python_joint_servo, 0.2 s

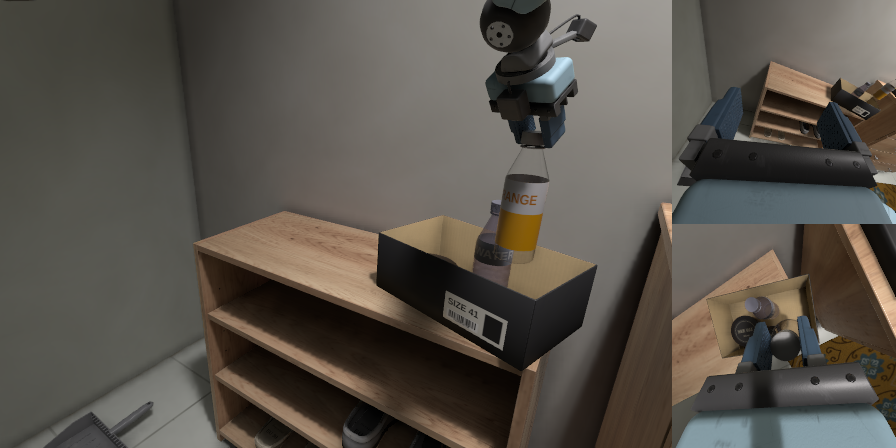R joints 30 132 -75 114 64 -36 -84, 210 -845 348, 13 -58 -81, -98 -21 -1, 33. L joints 49 45 -67 119 21 -14 -128, 559 65 345, 54 -84 -7, -82 -54 18, 94. Torso joints 312. Camera -219 -356 408, 88 -35 -34, -37 -93 1
right.servo_j([0.518, 2.311, -1.303, 1.987, 1.114, -0.626, -1.470])
right.gripper.move(0.033)
left.servo_j([0.864, 0.784, -1.169, 2.072, 0.366, -0.240, -2.238])
left.gripper.move(0.094)
torso.move(0.312)

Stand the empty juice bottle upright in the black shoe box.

right.servo_j([0.525, 2.301, -1.335, 1.982, 1.078, -0.614, -1.447])
right.gripper.move(0.031)
left.servo_j([0.863, 0.785, -1.169, 2.072, 0.365, -0.240, -2.238])
